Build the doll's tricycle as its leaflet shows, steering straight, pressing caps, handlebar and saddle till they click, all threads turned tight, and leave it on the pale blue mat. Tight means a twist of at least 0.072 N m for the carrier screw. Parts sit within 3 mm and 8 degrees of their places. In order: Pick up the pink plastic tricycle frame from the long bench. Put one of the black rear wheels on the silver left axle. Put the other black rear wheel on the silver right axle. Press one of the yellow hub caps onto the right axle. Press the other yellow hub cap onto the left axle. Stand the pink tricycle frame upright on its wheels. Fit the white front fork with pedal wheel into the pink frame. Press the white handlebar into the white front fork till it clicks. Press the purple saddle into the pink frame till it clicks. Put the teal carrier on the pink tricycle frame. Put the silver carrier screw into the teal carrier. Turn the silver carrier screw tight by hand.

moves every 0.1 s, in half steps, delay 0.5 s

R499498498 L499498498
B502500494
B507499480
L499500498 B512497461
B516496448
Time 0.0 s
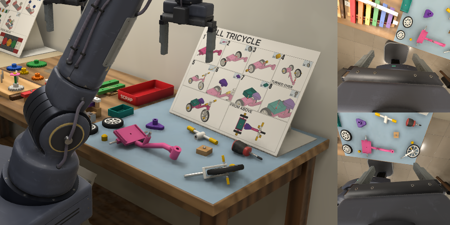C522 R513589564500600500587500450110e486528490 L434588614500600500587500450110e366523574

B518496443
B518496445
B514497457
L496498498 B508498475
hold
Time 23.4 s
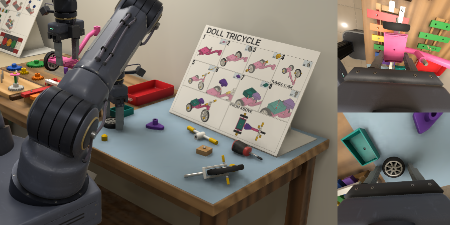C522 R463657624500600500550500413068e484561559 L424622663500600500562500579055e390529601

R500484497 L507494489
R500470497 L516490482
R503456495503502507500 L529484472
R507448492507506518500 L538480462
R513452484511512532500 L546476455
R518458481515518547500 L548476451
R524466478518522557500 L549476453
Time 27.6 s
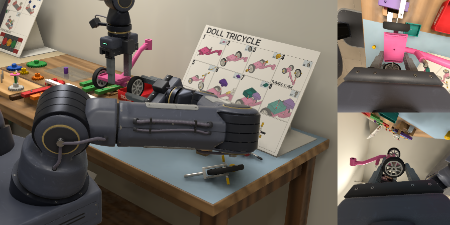C522 R479624613421499561446547431063e536608501 L468622622500600500562500579055e408527587

R489498506
R489498506
R489498506
R489498506
R489498506
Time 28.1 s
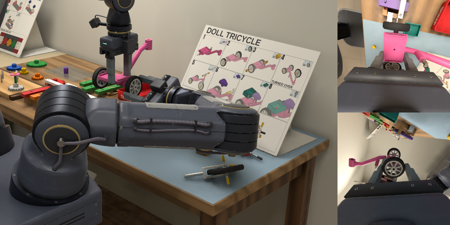C522 R478624614421499562445547431063e535608502 L468622622500600500562500579055e408527587

R489498506
R489498506
R489498506
R489498506
R491498505
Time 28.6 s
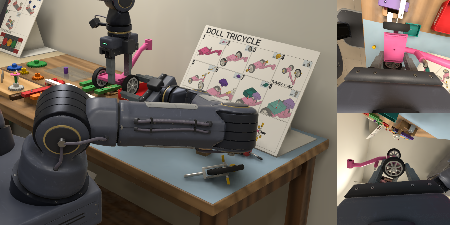C522 R475624616421499562446547431063e535608504 L468622622500600500562500579055e408527587

R491498505
R499498498 L499498498500500500500
hold
hold
hold
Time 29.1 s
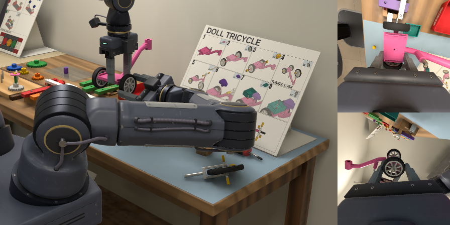C522 R474624618421500562446547431063e535608506 L468622622500600500561500579055e408527587

hold
hold
R497498500500500500513
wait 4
R499500498 L497498500
hold
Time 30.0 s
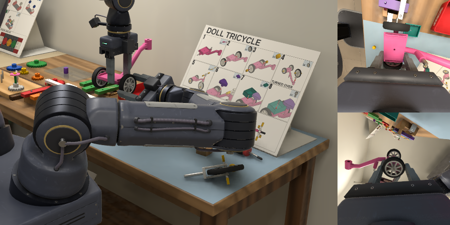C522 R474624617421499561446547431063e535608506 L468622622500600500561500579055e408527587

R505500493
R511500488
R515502480497498493500 L496498501
R514506473495494484460 L491498502
R500516472491490469460 L471498508500496500500
R483526473486484454460 L447498517500490500500
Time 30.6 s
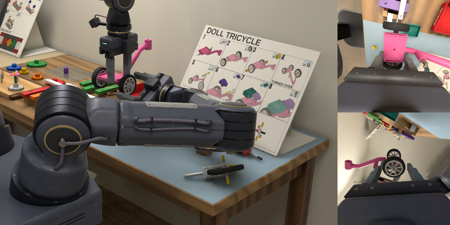C522 R474624617421499561446547431076e535608506 L468622622500600500561500579055e408527587

R469530474483480444465 L420498528502486499500
R466534476480478439500 L401498536500484500500
R466534476478478438500 L392498538500484500500
R468532477480478437500e440386556 L390498539501482502500
R472532474480478437500 L392498538501482502500
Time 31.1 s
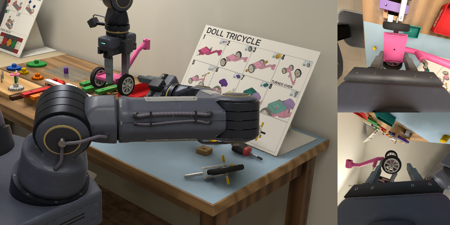C522 R476627611419516557457551425059e535593504 L464622623499600500560500580055e404526587

R474532474480478437500 L401498536501484502500
R474528474480478437500 L420498528501488502500
R474526474481478438500 L445498518500492500500
R477526475480478439500 L473498508500496500500
R480526475481478441500 L491498502
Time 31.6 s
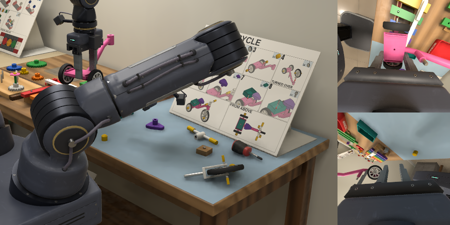C522 R468636605434567533503547412031e521561518 L438622633500600500547500589055e386522588

R485528481485484453500
R489532486490488465500
R492530491494492479500e468508536
R495524494
R499514496499500498500
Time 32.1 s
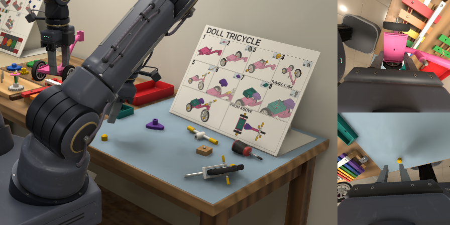C522 R461644599478597508541517410031e494542534 L422623639500600500539500592055e379522588

hold
hold
hold
hold
hold
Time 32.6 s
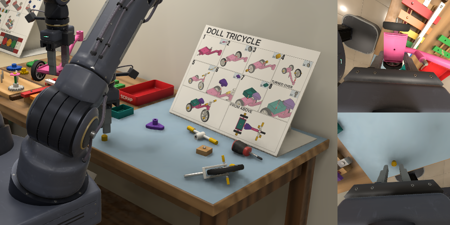C522 R459652596500600500550500413031e486543542 L422623639500600500539500592055e380522588

R502498499 L502496496
R503498497
hold
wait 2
R499510498
R499522498
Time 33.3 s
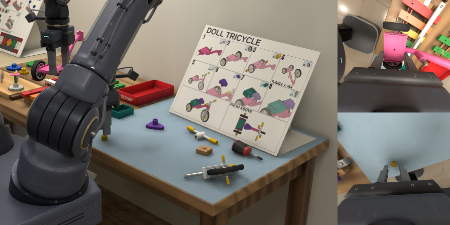C522 R460652596500600500550500413031e486543542 L422622639500600500539500592055e379522588

R500526497
R502522499
R500514497
hold
hold
R499498498500500500476
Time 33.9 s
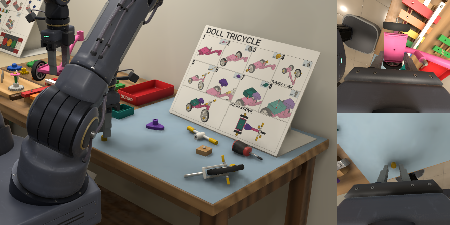C522 R460655596500600500550500413031e486545544 L422622639500600500539500592055e379522588

hold
hold
hold
hold
hold
hold
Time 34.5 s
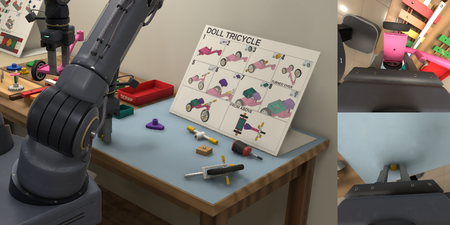C522 R460658596500600500550500413031e486545545 L422622639500600500539500592055e379522588

hold
R502486499 L505498491
R502472499501500502500 L516498482
R502456499502502509500 L529498472
R503448497502506519500 L538498462
R509452498502512534500 L545498457
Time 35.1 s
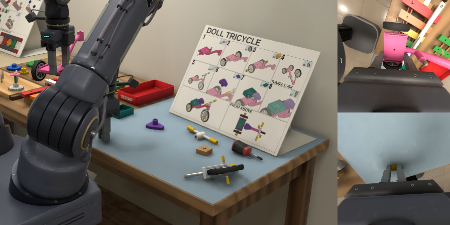C522 R460658596500600500550500413016e486545545 L422622639500600500539500592055e379522588

R513460500502518550500 L548498454
R514468502502520560500 L548498454
R514470502503522564500e603562446 L548498454
R515468503504522566500 L546498452
R518468503504522569500 L548498454
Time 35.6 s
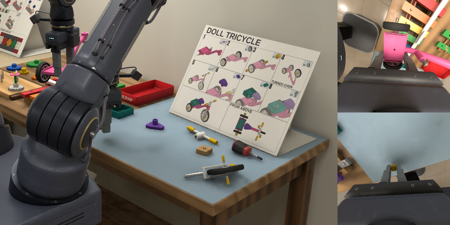C522 R460648597490600501547506412016e493543537 L429622633500600500539500592055e382521587

R518466503504522569500 L548498454
R519464505504524569500 L548498454
R521462507503524567500 L546498455
R522462505503522567500 L541498459
R522464505503520564500e542606456 L529498469
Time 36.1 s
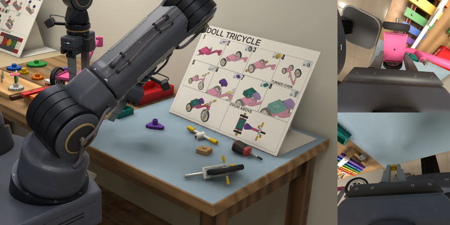C522 R464639597440580511520527406016e518558522 L442623621499600500539500592055e388521584

R519466508503520562500e533604461 L519498479
R508472509503518549500 L508498491
R493480511501512533500 L500498497
R483488508499506518500
R482496507
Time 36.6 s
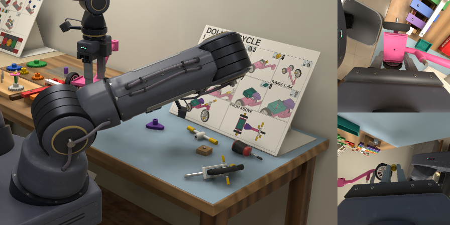C522 R471630599409531529481531407016e532583510 L454623610499600500539500592055e395522581

R487500503
hold
hold
hold
hold
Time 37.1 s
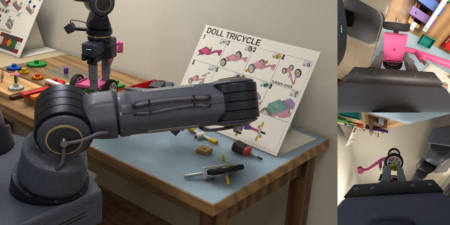C522 R471624601408500540461522410016e535595506 L456623608500600500539500592055e396522580

hold
R496500501 L496498501
hold
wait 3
R496498501
R493496501
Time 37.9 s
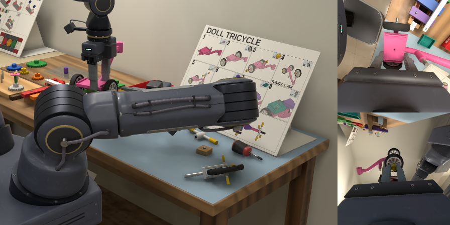C522 R470624602408500539462522410016e535595507 L456623608500600500539500592055e396522581

R490496500
R490496500
R493498501
R494498499
R493500501
R491498502
R490498503
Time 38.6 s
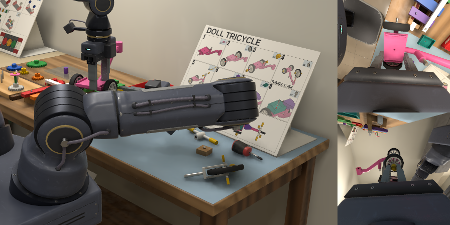C522 R469624602408501539462522410016e535595507 L456623608500600500539500592055e396522581

R490498503
R490500503
R490500503
R487500503
R487498503
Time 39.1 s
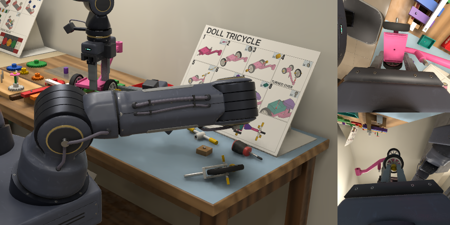C522 R467624603408500539462522410016e534595508 L456623608500600500539500592055e396522581

R485498504
R485498504
R499498498 L499498498500500500500
hold
hold
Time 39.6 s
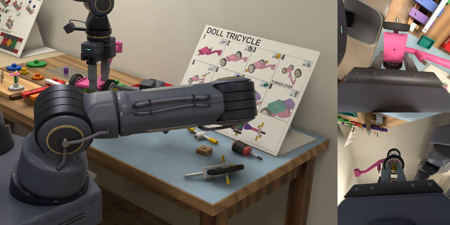C522 R465624604408501540461522410016e534595509 L455623608499600500539500592055e396522581

hold
hold
hold
R494498499
R493498501
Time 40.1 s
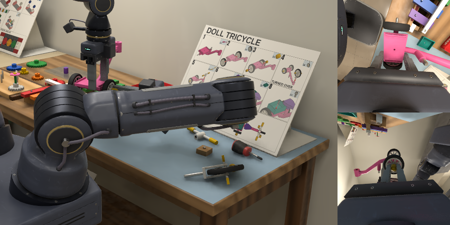C522 R465624604408501539462522410016e534595509 L455623608498600500539500592055e396522581

R487498503
R484498505
R479498506
R477496506
R477496506
R478496505
hold
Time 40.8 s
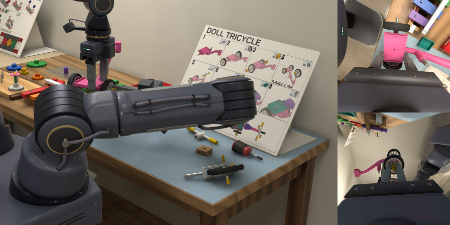C522 R464624604408501540461522410016e534595510 L454623609497600501539501592055e396522581

hold
R496494498
R509494492501498502512
R508496494
hold
hold
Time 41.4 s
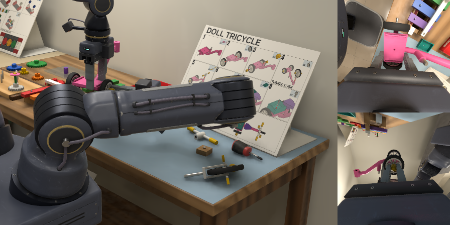C522 R463625605408501540461522411016e534595511 L453623609496600501538501592055e396522580

R500498497
R508498494
R520500489
R536504481502496493500 L499498498500504500500
R552508469506490482503 L500498497500512500500
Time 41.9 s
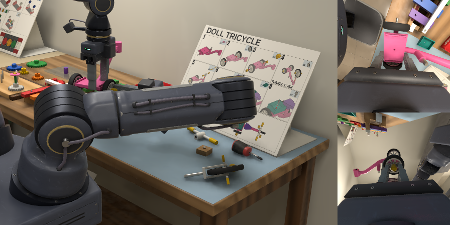C522 R465624604408500539462522410028e534595510 L455623608498600500539500592055e396522581

R567514456511480468500 L503498495502530499500
R573522447513470456500e493454498 L507498489502552499500
R575528443514464448500e491454505 L510498484500572500500
R579528442516462443500e489454506 L513498482500584500500
R583528441518460442500 L515498480500592500500
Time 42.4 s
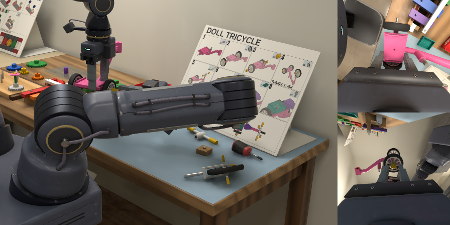C522 R471625601407503537464525410028e534592507 L455623608498600500541501591055e396522581

R586530438518458442500 L515498480500594500500
R588530440516458441500 L515498480500594500500
R589528444516460441500 L513498482500592500500
R591528445518460442500 L515498483500592500500
R591526445518460442500e486460470 L517498486499592498500
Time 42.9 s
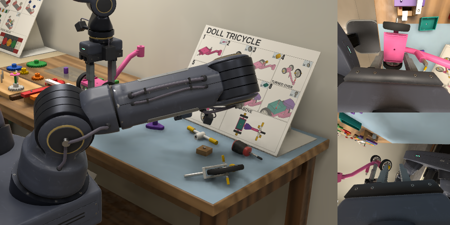C522 R491631587409540513506543410031e532579506 L458623605499600502585500553055e395522583

R593526446518460442500e486460463 L519498492499594498500
R592522449518462442500e482458458 L520498497500592500500
R592522449518462442500e481458454 L523498497500594500500
R586522454516464446500e481466454 L522498498500594500500
R565526466512472457500e488480466 L523498500502592499500
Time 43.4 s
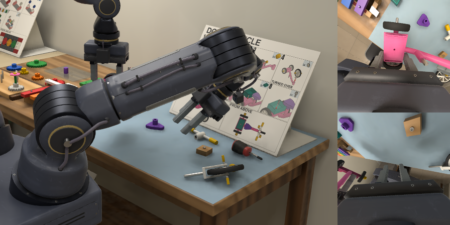C522 R516639571441581495559539429031e528567501 L463623600500600502595500468055e396524588

R547532475509480470500 L523500500502594499500
R526528487505490483500 L522498498500590500500
R507520497 L517498499500582500500
R497510500 L513498500499564498500
R496502498500500500500 L507498499499542498500
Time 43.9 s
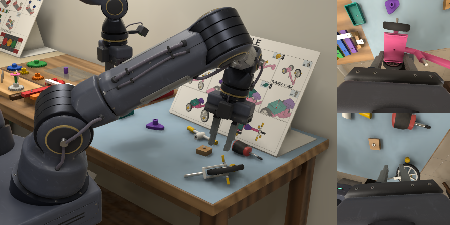C522 R540646558489599497591509460031e524558490 L469623599501600501537500407055e400527593

R497498500 L503498500500520500500
L500498500500506500500
hold
hold
R497508500 L497498500500500500500
